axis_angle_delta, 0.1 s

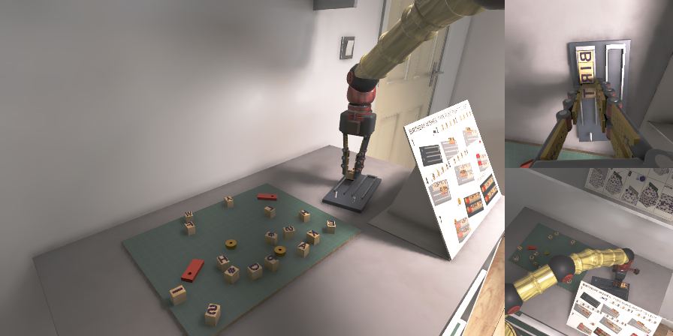R 622 -512 58, -1 0 -100, -100 -9 1, 23. Base. Camera 307 345 445, 59 -70 -40, -77 -64 -1

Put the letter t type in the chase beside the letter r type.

position: 0.1 0.0 -0.5; rotation: -0.66 -0.74 -0.12 0.2; gripper: 2.0
base: 0.0 0.0 0.0
